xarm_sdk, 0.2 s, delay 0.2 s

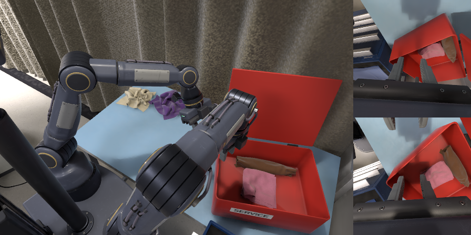R 418 -279 246, 1 -1 -100, 99 -13 1, 33. L 432 -174 250, -6 -47 -88, 99 -15 1, 34. Base. Camera -23 -434 868, 53 45 -72, 65 -76 0
right.set_servo_cartesian([417.5, -278.9, 246.4, 179.4, 0.5, 82.6])
right.set_gripper_position(252)
left.set_servo_cartesian([432.3, -174.5, 250.4, 179.5, 28.2, 81.2])
left.set_gripper_position(262)
base.move(0.0, 0.0, 0.0)

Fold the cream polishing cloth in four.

right.set_servo_cartesian([411.6, -218.8, 245.1, 179.6, 0.1, 67.7])
right.set_gripper_position(283)
left.set_servo_cartesian([438.3, -97.6, 246.0, 177.0, 24.3, 64.5])
left.set_gripper_position(276)
base.move(-0.1, 0.0, 0.0)
